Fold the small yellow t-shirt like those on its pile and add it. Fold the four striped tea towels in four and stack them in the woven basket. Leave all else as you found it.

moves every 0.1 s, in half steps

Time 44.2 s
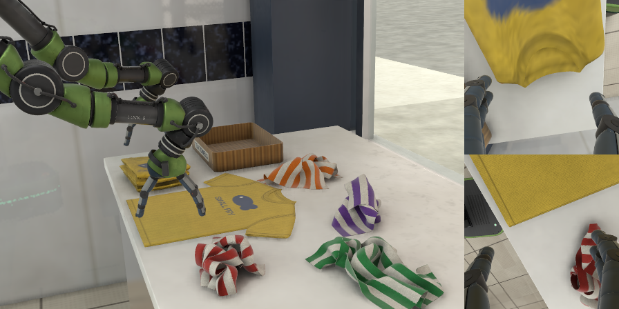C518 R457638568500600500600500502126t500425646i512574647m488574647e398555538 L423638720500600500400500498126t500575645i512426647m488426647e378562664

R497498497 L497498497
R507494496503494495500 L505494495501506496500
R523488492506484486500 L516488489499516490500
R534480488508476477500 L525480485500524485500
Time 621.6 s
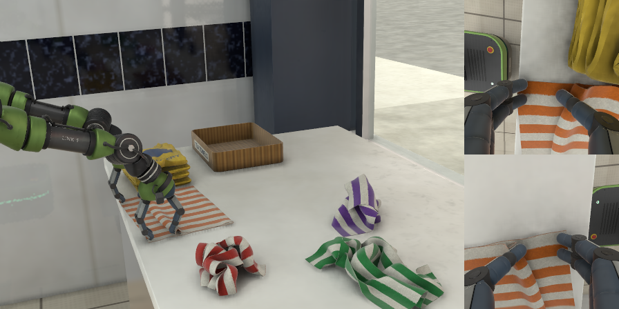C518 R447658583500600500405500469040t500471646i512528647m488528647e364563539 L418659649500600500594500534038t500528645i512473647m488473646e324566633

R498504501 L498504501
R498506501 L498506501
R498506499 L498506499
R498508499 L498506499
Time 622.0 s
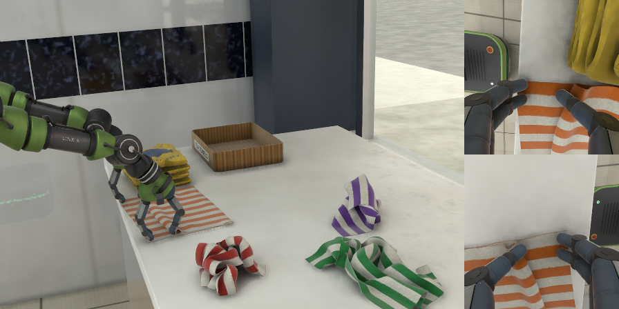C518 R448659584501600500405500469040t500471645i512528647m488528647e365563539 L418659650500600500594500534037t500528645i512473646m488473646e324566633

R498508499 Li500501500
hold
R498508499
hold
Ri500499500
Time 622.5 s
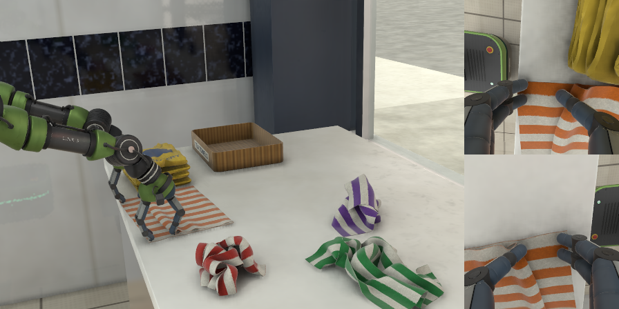C518 R448659584501600500405501469040t500472645i512528647m488528646e365563539 L418659649500600500594499534037t500528645i512473646m488473646e324565633

hold
Li500501501
Rt500502501i500496500m500497500 Lt500497500i500503500m500503500
Rt500504500i500495500m500495500 Lt500495500i500505500m500504500
R497504497t500504500i500495500 L498504499m500504500
R495504497t500505500i500495500m500495500 Lt500496500i500504500m500504500
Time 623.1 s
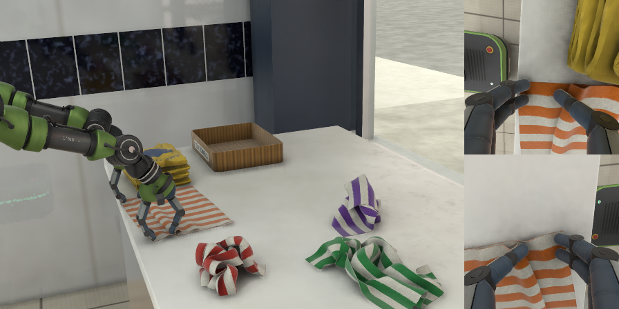C518 R448659584501600500405501469033t500474645i512524646m488524646e365563539 L418659649500600500594499534030t500524645i512477646m488476646e324565633

Ri500495500m500496500 Lt500496500i500504500m500504500
Rt500504500i500495500m500496500 L496504499t500496500i500504500m500504500
Rt500504500i500495500m500496500 Lt500496500i500504500m500504500
Rt500504500i500495500m500496500 Lt500496500i500504500m500504500
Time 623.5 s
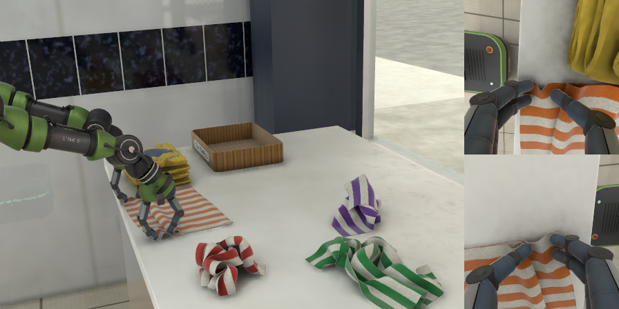C518 R448659584501600500405501469024t500479645i512519646m488520646e365563539 L418659649501600501594499534022t500520645i512481646m488480646e324566633

Rt500504500i500495500m500496500 Lt500496500i500504500m500504500
Rt500504500i500495500m500496500 Lt500496500i500504500m500504500
Ri500495500m500496500 L496506499t500496501i500504501m500504501
R495506497t500503501i500495500m500496500 Lt500496501i500504501m500504501
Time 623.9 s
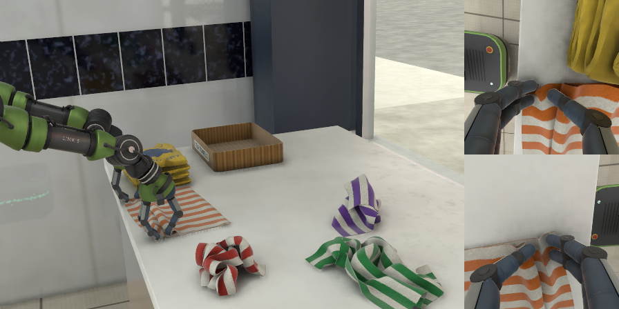C518 R448659584501600500405501469014t500483645i512513646m488516646e365563539 L418659649501600500594499534013t500516645i512486646m488484646e324566633

Rt500503501i500495500m500496500 Lt500496500i500504500m500504500
R495504497t500503501i500495500m500496500 L496506499t500495500i500505500m500505500
Rt500504500i500495500m500496500 Lt500495500i500505500m500505500
Rt500504500i500495500m500496500 L496504499t500495500i500505500m500505500
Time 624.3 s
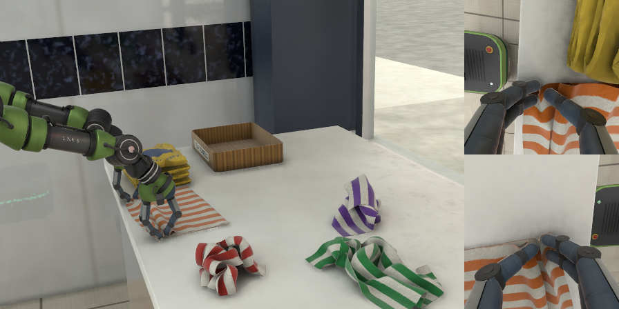C518 R448659584501600500405501469005t500487645i512508647m488511646e365563539 L418659649501600500594499534004t500511645i512490647m488488647e324565633

Rt500504500i500495500m500496500 Lt500495500i500505500m500505500
R498504499t500504500i500496500m500496500 Lt500495500i500506500m500506500
Rt500505500i500495500m500496500 L496506499t500495500i500506500m500505500
Rt500501500i500499500m500495500 Lt500495500i500506500m500506500
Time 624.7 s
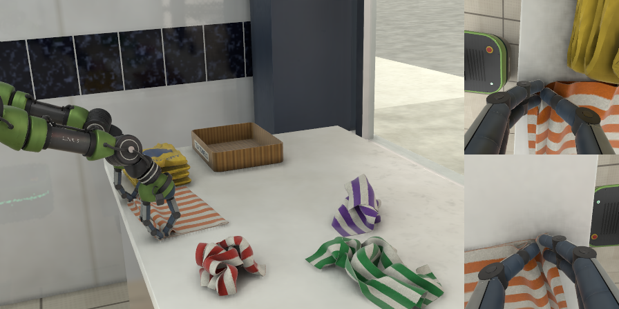C518 R448659584501600500405501469000t500489646i512505647m488508647e365563539 L418659649501600501594499534000t500506646i512495647m488493647e324565633

Rm500495500 L496506499t500495499i500505499m500506499
Rm500494499 L496506499499500502500t500495498i500505498m500504498
R499504498t500506498i500496499m500497499 L496506499t500485492i500513493m500512494
Rt500515493i500489495m500491495 Lt500477487i500519490m500518491
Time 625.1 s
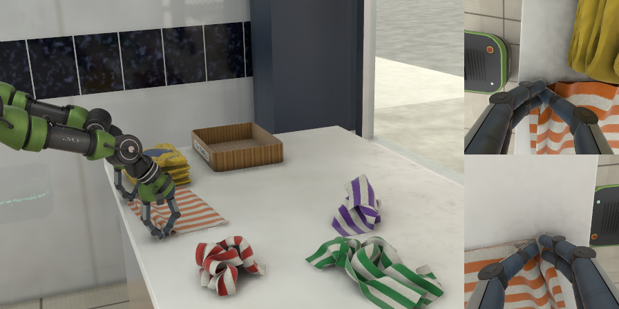C518 R448659584501600500405501469000t500488646i512504647m488506647e365563539 L418659649500600500594500534000t500504646i512497647m488496647e324565633

Rt500524488i500483492m500484492 Lt500475485i500521489m500519490
R497504497t500526485i500480489m500482490 Lt500478486
Li500519490
Ri500481490 L496504499
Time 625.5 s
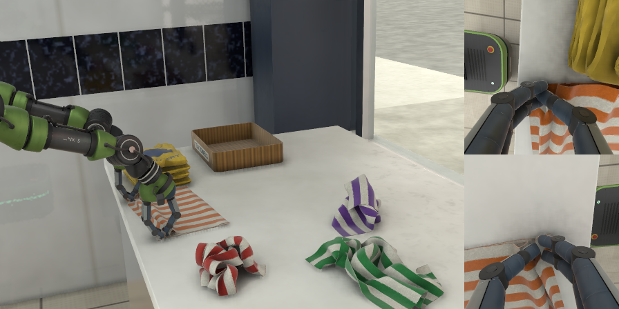C518 R448659584501600500405501469000t500490645i512503646m488505646e365563539 L418659649500600500594500534000t500501644i512499646m488498646e324565633

hold
Rt500524487
R497504497
hold
R497506497 L498506501
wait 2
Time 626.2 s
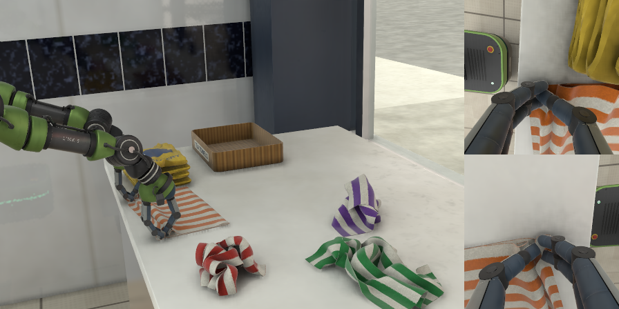C518 R448659584501600500405501469000t500491645i512503646m488505646e365563539 L418659649500600500594500534000t500501644i512500646m488498646e325565633

R497504497 L496504501
hold
hold
R497506497
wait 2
R497504497
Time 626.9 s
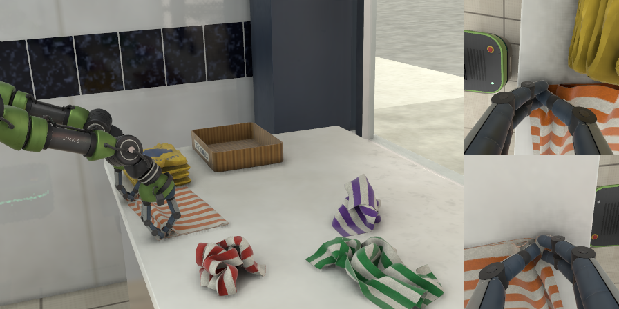C518 R448659584501600500405501469000t500491645i512503646m488505646e365563539 L418659649500600500594500534000t500501644i512500646m488498646e325565633

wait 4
R497506497
hold
hold
R497504497
L498506501
hold
hold
L496504499
hold
hold
hold
R493496498 L496496499502498499500
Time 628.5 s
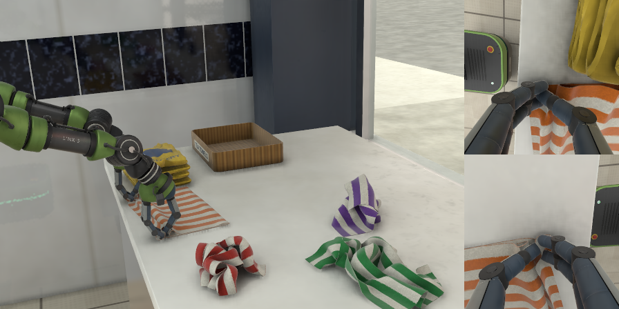C518 R448659584501600500405501469000t500491645i512503646m488505646e365563539 L418659649500600500594500534000t500501644i512500646m488498646e325565633

R489488497501502498500 L495488497501498498500
R487480497 L496480495
R485472498503504495500 L496472493501498496500
R485468500 L498470492503498495500
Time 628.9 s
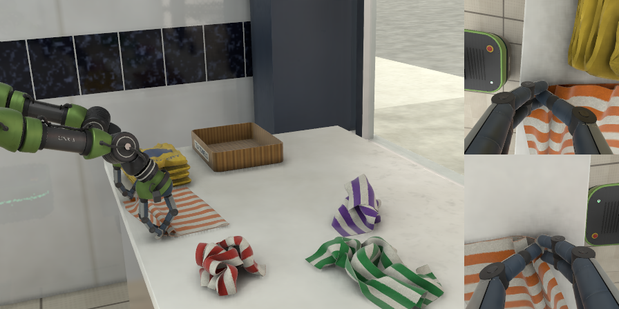C518 R446657584502600501405502470000t500491645i512503646m488504645e362564537 L418657649502600500594498535000t500501644i512500646m488498646e322566632

R485470498501504496500 L498470492503498495500
R485470500501504498500 L498470494503498495500
R487474499501504498500 L498472494
R492480500501502498500
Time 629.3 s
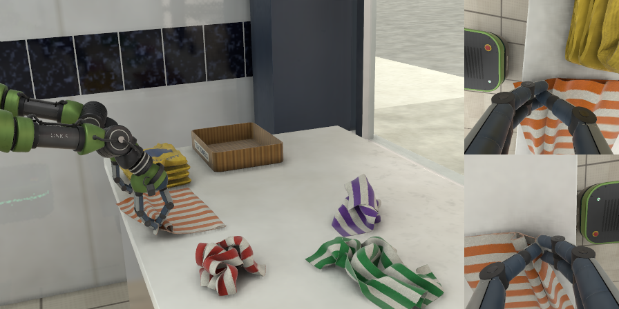C518 R444652584504600501404504472000t500491645i512503646m488504645e357565535 L418652648504600502593496536000t500501644i512500646m488498646e319566632

R494488500 Lt500505502i500496500m500498501
L498496499
hold
Lt500497498i500502498m500503498
Lt500495497i500504498m500504498
Lt500497499i500503499m500503499
